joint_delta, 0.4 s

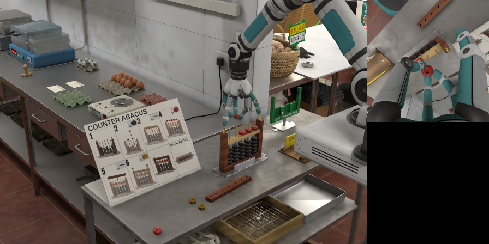R joints 0 40 97 1 43 -2, 621 0 234, 0 1 -100, 100 3 0, 22, tips 0 -19 146, 89 -29 145, 11 15 146, -12 16 146, -89 -29 145. Torso joints 866. Base. Camera -635 1212 987, 73 -55 -41, -61 -79 0

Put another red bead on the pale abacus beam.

R502503501496495502485t500508496i500500500m496494496r504494497l500500500 B500500500
